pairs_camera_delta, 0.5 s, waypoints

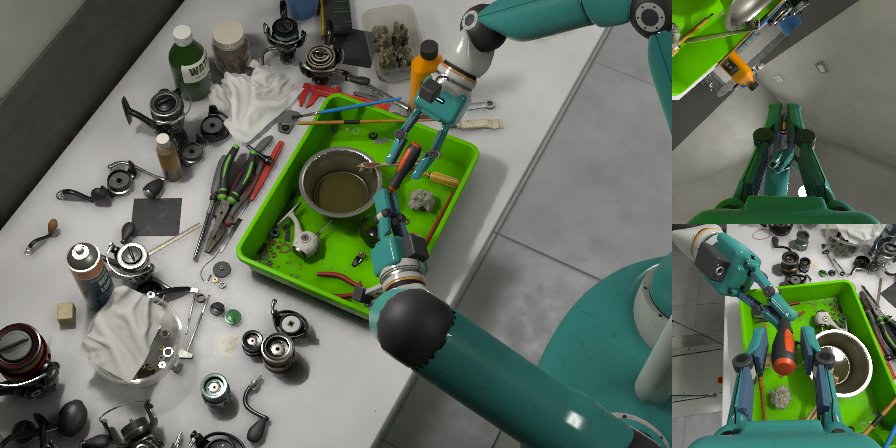R 109 -95 1721, -48 85 22, -82 -52 23, 34. L 78 -35 1738, -15 -83 54, -76 -25 -60, 5. Camera 1658, -3 -50 -87

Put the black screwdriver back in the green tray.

R: position x=-2 y=+7 z=+12 rotation rx=+7.1 ry=+4.3 rz=-1.7 | L: position x=+0 y=-2 z=+1 rotation rx=-7.3 ry=-4.7 rz=+2.0 grip=-5
